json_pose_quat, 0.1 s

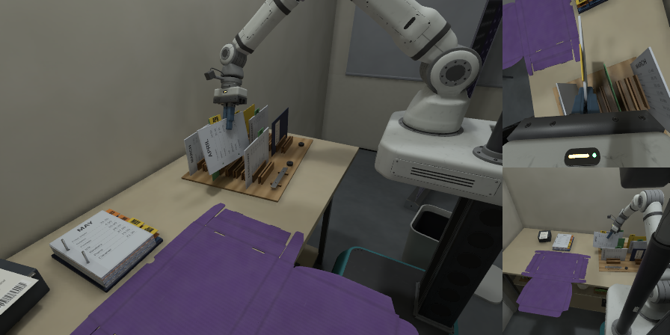R 625 240 208, -13 44 -89, 97 -12 -21, 3. Base. Camera 125 904 535, 45 -73 -51, -86 -51 -3
{"arm": {"position": [0.625, 0.240, 0.208], "rotation": [0.218, -0.744, -0.625, -0.095], "gripper": 0.003}, "base": [0.000, 0.000, 0.000]}

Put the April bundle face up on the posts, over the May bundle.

{"arm": {"position": [0.631, 0.278, 0.201], "rotation": [0.255, -0.781, -0.565, -0.078], "gripper": 0.000}}
